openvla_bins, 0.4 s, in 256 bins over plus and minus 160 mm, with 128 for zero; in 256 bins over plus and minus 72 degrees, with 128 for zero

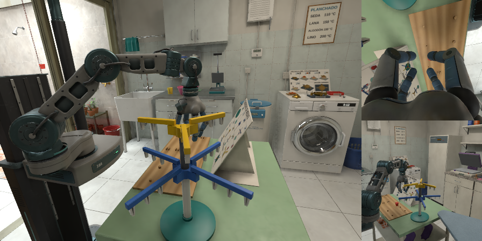R 43 56 725, 4 95 30, -30 -27 91, 45, tips 0 -32 157, 32 0 157, 0 32 158, -32 0 158. Base. Camera 471, -5 -95 -30

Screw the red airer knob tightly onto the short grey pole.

118 173 192 129 108 121 77 128 127 128 129 128 128 128 129 128 127 128 128 128 128 128
